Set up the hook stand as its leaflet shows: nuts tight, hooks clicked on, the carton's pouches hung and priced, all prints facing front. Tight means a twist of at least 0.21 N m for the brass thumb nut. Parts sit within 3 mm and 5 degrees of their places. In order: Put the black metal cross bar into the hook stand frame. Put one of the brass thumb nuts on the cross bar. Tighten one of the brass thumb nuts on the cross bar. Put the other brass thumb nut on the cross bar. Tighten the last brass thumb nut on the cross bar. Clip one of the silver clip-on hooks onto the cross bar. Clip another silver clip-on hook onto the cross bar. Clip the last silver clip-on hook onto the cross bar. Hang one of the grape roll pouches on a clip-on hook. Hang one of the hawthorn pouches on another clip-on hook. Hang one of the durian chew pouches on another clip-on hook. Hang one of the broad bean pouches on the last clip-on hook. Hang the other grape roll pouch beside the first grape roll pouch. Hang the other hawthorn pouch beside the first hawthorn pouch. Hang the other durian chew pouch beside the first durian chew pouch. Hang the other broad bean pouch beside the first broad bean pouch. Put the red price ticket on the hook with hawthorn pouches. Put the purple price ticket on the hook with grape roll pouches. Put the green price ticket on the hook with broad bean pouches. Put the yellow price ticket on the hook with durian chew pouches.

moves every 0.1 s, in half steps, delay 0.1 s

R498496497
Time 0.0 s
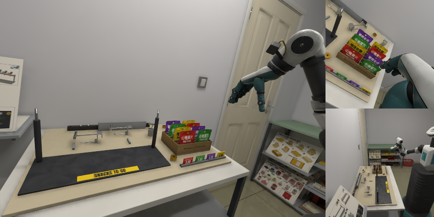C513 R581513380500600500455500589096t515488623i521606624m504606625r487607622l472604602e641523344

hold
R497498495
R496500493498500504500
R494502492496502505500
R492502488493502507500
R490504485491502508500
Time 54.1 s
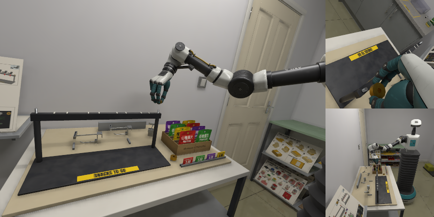C513 R504527415499600500443500418020t515529624i524563625m505566625r490543556l478542551e587495406

R504504488
R504500495
R505496497500500500500
hold
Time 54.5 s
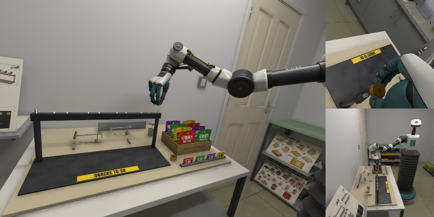C513 R503529413500600500446500416020t515529624i524563625m505566625r490543556l478542551e586495403

hold
R503496498
hold
R509498499
R512502499
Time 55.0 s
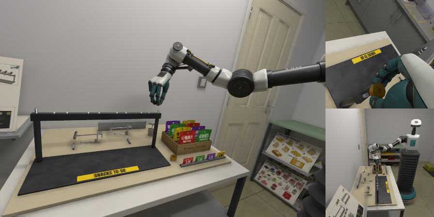C513 R503529413500600500446500416020t515529624i524563625m505566625r490543556l478542551e585495403

R514504500
R509504499
R506506498
R505508497
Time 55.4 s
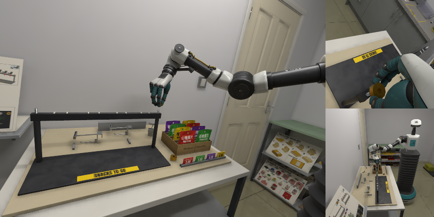C513 R505530413500600500446500416020t515529624i524563625m505566625r490543556l478542551e587497405

R505508497
R503506498
R503506498m501489496
R505506497
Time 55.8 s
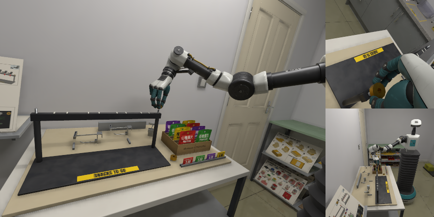C513 R505533413500600500446500416020t515529624i524563625m505566625r490543556l478542551e587497405

R505508497
R503506498
R503506498
hold
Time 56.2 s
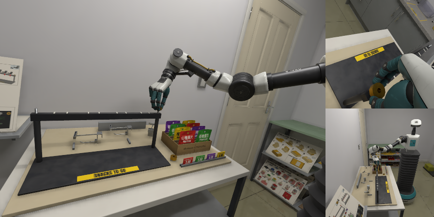C513 R505535413500600500446500416020t515529624i524563625m507565625r490543556l478542551e588498404

R505498497502500499500
hold
hold
hold
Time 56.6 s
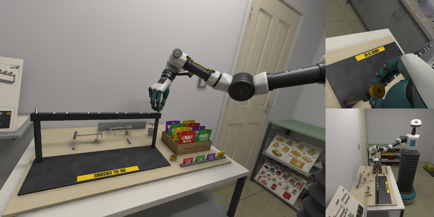C513 R505536413500600500446501416020t515529624i524563625m507565625r490543556l478542551e587498404

hold
R506496498t503519495i498492498m499490496
R507496500
hold
R506494498
hold
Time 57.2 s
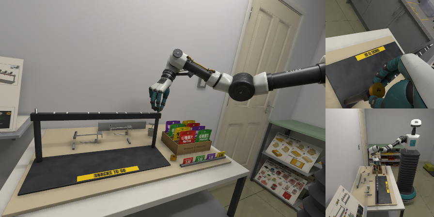C513 R505536413500600500446501416020t516529625i524564626m506566625r490543556l478542551e588498404

hold
R506498498
R504500499t501518494i498490497
R504502499
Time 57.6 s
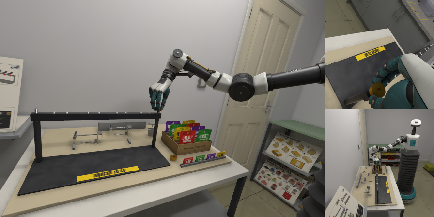C513 R505536413500600500446501416020t516529625i524564626m506566625r490543556l478542551e588498404

R504504499500504500500
R504502499500528500500
R503498501500554500500
R506498501501574502500
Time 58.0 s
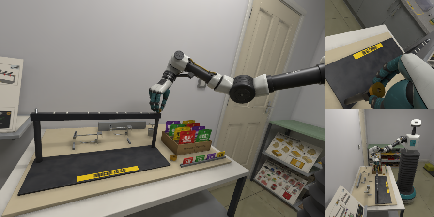C513 R505537413501600500436501423020t516529624i523564626m506566625r490543556l478542551e590500406

R506496501501584502500
R504496499500592500500t500517494i499490497
R504498499500596500500
R504496499500600500500
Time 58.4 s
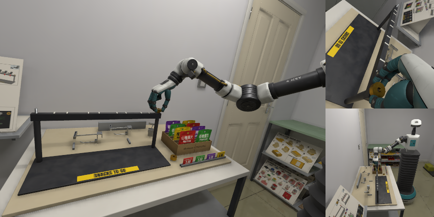C513 R505537413501600500404501471020t516530624i524564626m506566625r490543556l478542551e603509413

R504496499503606501500
R504496502502614499500
R506496501502618499500
R506496501502618499500
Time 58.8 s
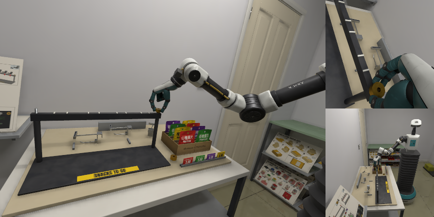C513 R505537413500600499411501545021t516530624i524564626m507566625r490543556l478542551e602519403

R506496501502618499500
R507496503502616499500
R508496502503608498500
R507496500502600496500
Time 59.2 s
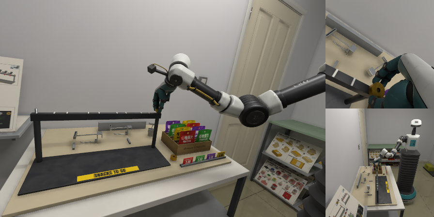C513 R504537413499600499471501596021t517529624i524563625m507565625r490543556l478542551e589518382

R507496500501588497500
R509494499502572499500
R509494499502556499500t498518494
R509496499500534500500
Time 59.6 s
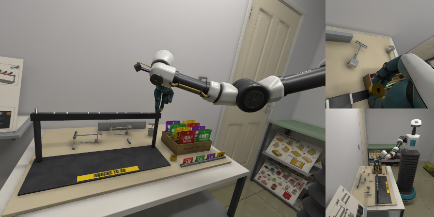C513 R504537413500600500523500597021t517528624i524563625m507564625r490543556l478542551e577503372

hold
hold
R506494498500500500500
hold
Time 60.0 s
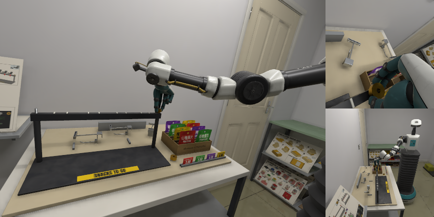C513 R504537414499600500537500593021t516528624i524563625m507564625r490543556l478542551e574497370

hold
hold
hold
R508496497499474498500t499511497i499496499m500495498
R509496499499446498500t500501500i500499500m500499500
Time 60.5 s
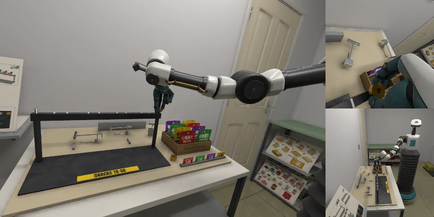C513 R504537413500600500537500593021t516528624i524563625m507565625r490543556l478542551e574496370

R509496499499426498500t500498500i500502500m500502500
R509496499499416498500t499496500i500503500m500504500
R506498498498406501500t498496500i500507500m500506500r500499502l500499501
R503498501498394501500i499506499m500504500r500499504l500498504
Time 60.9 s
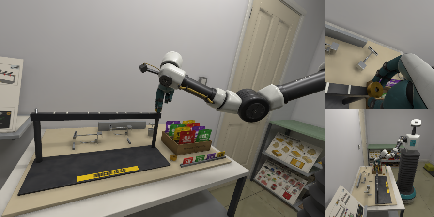C513 R505537413501600500494500600026t517525624i524566626m507566625r490543556l478542551e583512376

R502496499500386500500t499499500l501497504
R501496497500382500500i500501500r500499506l501499505
R501496497498380501500
R501494497498380501500r500499505l500500503
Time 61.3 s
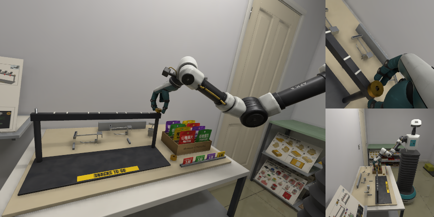C513 R505537414501600501420501560034t515522624i524572625m507570625r490541562l478539556e597521392

R502494496498384501500i500499500
R502494496497390502500l501500502
R502494496497398502500
R501492497497404502500
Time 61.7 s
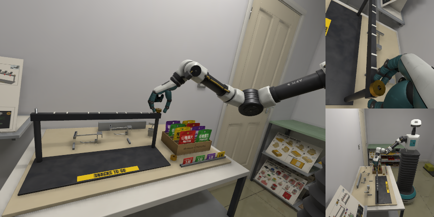C513 R505538414502600501400502494033t515523624i524571625m507570625r490540566l478539558e604514410

R501494497498408501500
R502494499498412501500t500505500i500495500m500501500
R501494497498420501500
R502494496498446501500t500505500i500495500
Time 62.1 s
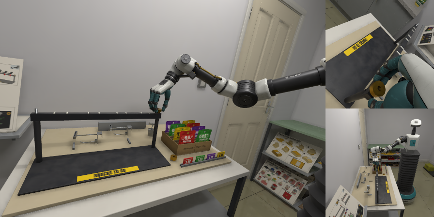C513 R505537414500600501429501429030t515525624i524569626m507571625r490540566l479539559e596505410

R504496495500500500500t499504500i499500500
R507496500502550499500t500509498i499496499m500496499
R507496500502578499500t502521493i499490497m499490497r500500497l500500498
R505494497501586502500t504531487i498483494m499485495
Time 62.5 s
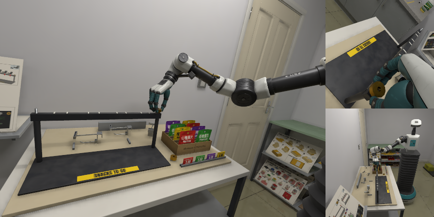C513 R505537414501600501429501429026t514528624i523567626m507571625r490540566l479539559e594504409

R501494497499590503500t504527489i497482494r500500497l501500497
R501494497499596503500t503526490i497482494m500486495r500500497
R500494500500602500500t503528489i497481494l501501498
R500496500500610500500t503527489i497482494r500500497l500500498
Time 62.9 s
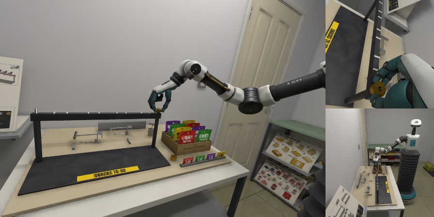C513 R505537413500600500400500493020t515532624i524565625m506568624r490540562l479540556e605512412

R501494502502614499500t503525490i497484495m499489496l500500498
R502494503503616501500t503522492i498486496m499491497r500501497l500500498
R502496503502618499500r500501497l500501498
R505494504502618499500t501519493i498488496m500493497l500501498
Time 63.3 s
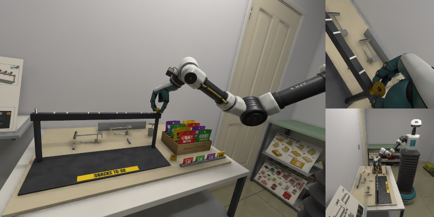C513 R505537413500600499419501559020t515531624i524565625m506567624r490540559l479540553e599521395

R505494504503616498500r500501498
R507494503503606498500t501517494i497490496m500494498l500501499
R508494502503598498500t501516495i498492497m500495498
R509494503502584499500t501507498i499497499m500498499
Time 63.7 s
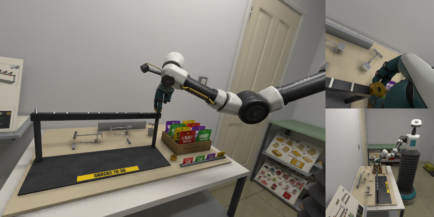C513 R504537413500600499485501599021t515530624i525564625m506567624r490542557l478541551e585514377

R509494503502570499500t500499500i500501500m500501500r500499501l500499501
Rt500498500i500503500m500503500
R507496500500490500500t500497499i501505500m500505500
R504496499500452500500t500499499m500502500
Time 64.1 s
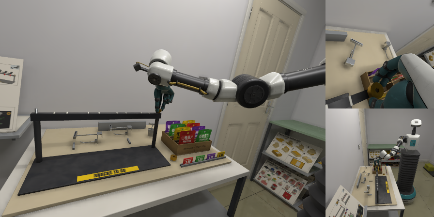C513 R505537413500600500531500595027t515526624i525567625m506569624r490541557l478541552e575500371

R504498499500428500500i500502500m500499500
R503498498500416500500t500501500
R503498498500404500500m500498500
R502496499500394500500t500499501i500501501m500500501r500500502l501500502
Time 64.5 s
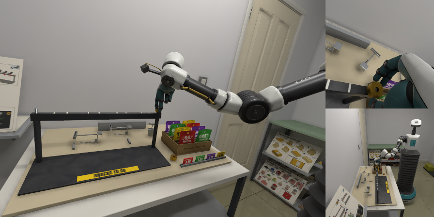C513 R505537414500600500480500598029t515525624i525570625m506569624r490541557l478541552e584514377

R502496499500384500500i499501500m500501501
R503494498498382501500t500498500i499501500m500502501r500500504l501499505
R503494498498382501500t500499500
R503496498498384501500l500499504
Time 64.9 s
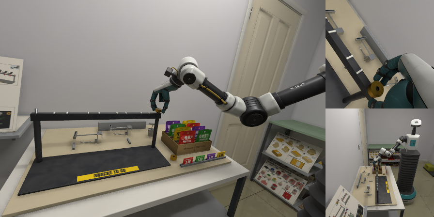C513 R505537414501600501416501554032t515523624i524571625m506570625r490540561l479540556e598521394

R501496497498388501500r500500502
R501494497497394502500r500500502l500500502
R501494497496402501500r500500502
R502494499497406499500r500500502
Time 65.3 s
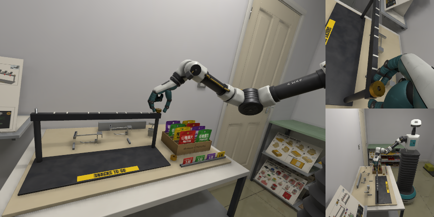C513 R505537413501600501402501480033t515523624i524571625m506570625r490540564l478539559e605513411

R502496499497408499500t500501500i500499500r500500502
R502496499498416501500t500505500i500495500
R501496497498424501500
R502494496500462500500t500504500i500495500
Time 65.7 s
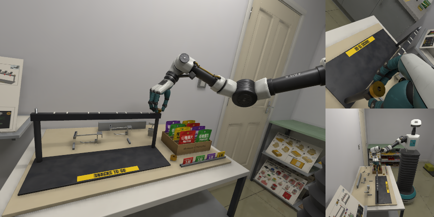C513 R505537414500600500432501427029t515525624i524568625m506571625r490540566l478539559e595504409

R505494497500516500500t500504500i500499500
R507496500503560501500t500506498i499497499m500497499
R507496500501582502500t502518494i498492497m500492497r500500498l501500498
R505496497499588503500t504527490i498484495m499487495r500500497
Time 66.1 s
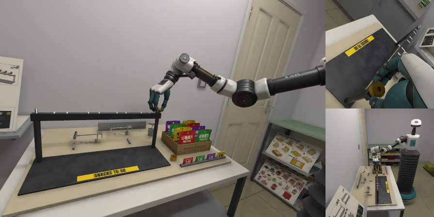C513 R505537414501600501422501438024t515529624i524567625m506569624r490540566l478539559e596505410

R502496499498592501500t504528489i497482494m499485495l501500497
R499494498500596500500i497482494m499485495r500500497
R500494500500604500500t503523492i497484495m500487496r500500497l500500498
R503496501500612500500t502526489i498483494m500487495r500500497l500500498
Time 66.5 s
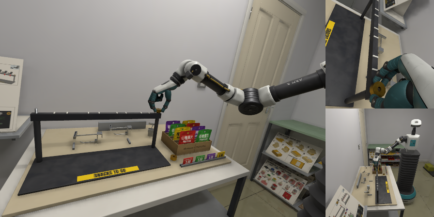C513 R505537413501600500400501498020t516531623i524565625m506567624r490540562l479539556e605513411

R504496502500616500500r500500497l500500498
R504496502502620499500t501522492i498486496m499490496l500501498
R504494502503618498500t500515495i497490497m499493497r500501497l500501498
R504496502503618498500l500501498
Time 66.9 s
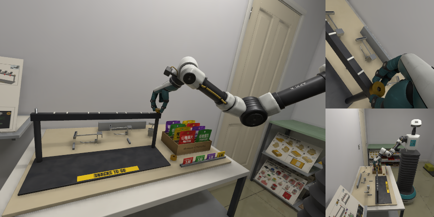C513 R505537413500600498430501571020t516531624i525565625m506567624r490540559l479540554e598521394

R505496504503612498500t500517494i497489496m500492497l500501498
R507494503504604499500t501520493i498488496r499501499
R509494503502594499500t500515495i499491497m500494498
R509494503502578499500t500505499i500498500m500499500r500500501
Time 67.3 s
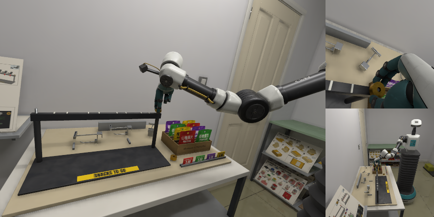C513 R504537413500600499498501600020t516530624i524565625m506567624r490542557l478541551e584513376

R509494503502564499500t500499500i500502500m500502500r501499501l500499501
R510494501502526499500t500498500i499504500m500504500
R507496500500478500500t500498500i499504500m500504500
R506498501500440500500m500501500
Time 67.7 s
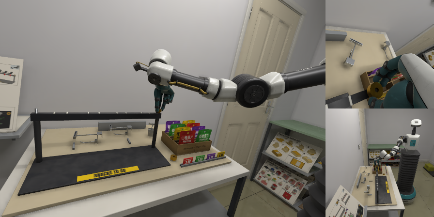C513 R505537413500600500530500596028t516526624i524568625m506569624r491541557l478540552e575499371

R503498501500422500500m500499500
R502498499500412500500t500501499
R502496499500400500500
R503496498498390501500t500499500i500501500r500500502l501500502
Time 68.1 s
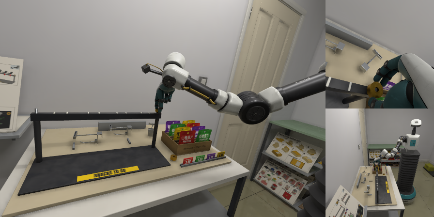C513 R505537414501600500474500597029t516525624i524569625m506569624r491541558l478540552e585514377

R503496498498384501500
R503496498498382501500t500498500
R502494499498384501500t499499500m500501501r499499503l500499503
R501494497498384501500r499498503l500498503
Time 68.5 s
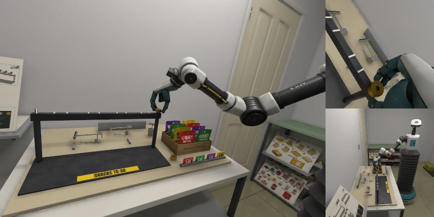C513 R505537414501600501413501549031t516524624i524570625m506569624r491541560l479540554e599521396

R502494496498388501500t499499501m500501501r500499503
R502496496497396502500r500500502l500500502
R502494499497404502500r500500502
R500494500497408499500r500500502
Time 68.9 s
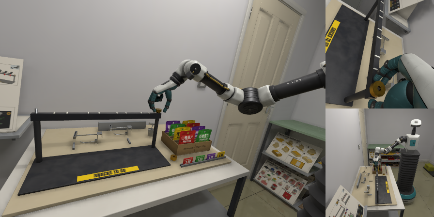C513 R505537413501600501403501474033t515523625i524570625m506571625r490539563l478539558e604513412

R500496500497412499500t500506500i500496500r500501502l500500502
R501496497498418501500
R502496496498428501500t500506500i500495500
R505494497500454500500t500502499i500499499m500498499
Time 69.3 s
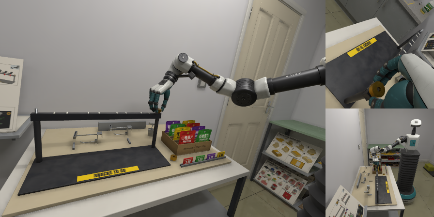C513 R505537414500600501430501429027t515527625i524568625m506570625r490540565l478539559e594504408

Rt501513496i499494498m500493498r500500499l501500498
Rt503526490i498488496m499487495r500500497
Rt504532486i498485495m499485494l501501497
Rt504530487i498484495r500500497
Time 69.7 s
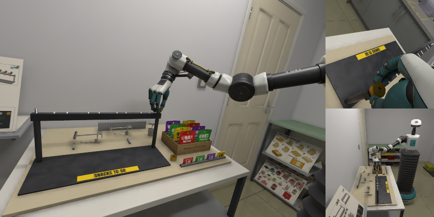C513 R505537414500600500446501416021t515530624i523566625m506567624r490540564l479539558e588499404

Rr500500497l501500497
Rt504529488r500500497l500500498
R502492496t504528488r500500497l500500498
R501492494t503527489i498485496m500487495r500500497l500500498
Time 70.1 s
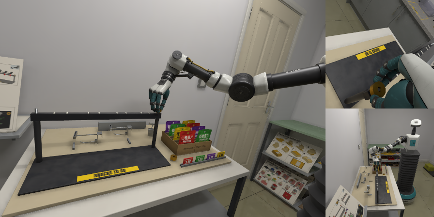C513 R505537414500600500446501416020t515531624i524566625m505567624r491540560l479540555e588499404

hold
Rt503526490i498487496m500489496r499501498l500501498
R504492495t503524491i497488496m500490496
Rt502523492i497489497m500491497
R503492498501512502500t502521493i498490497r500501499l500501499
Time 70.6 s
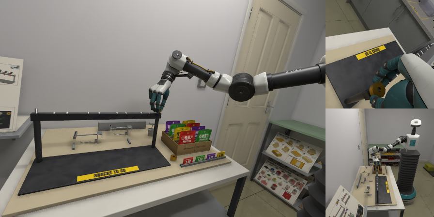C513 R505537414501600500446501416020t515530624i524565625m505566624r490540557l479540552e588498404

R503492498501536502500m501492497
R503492498500562500500t502521493r500502499l500501499
R503492498500580500500i498491497
R503492498498588501500
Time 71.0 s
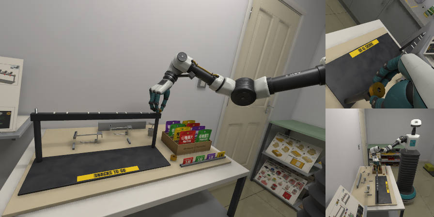C513 R505537413501600501428501430021t514530624i524565625m506567624r490542556l478542551e595504409

R503492498499592503500
R503492498501596502500t503522493i498489497m500491497
R502494499500602500500
R502494499500608500500
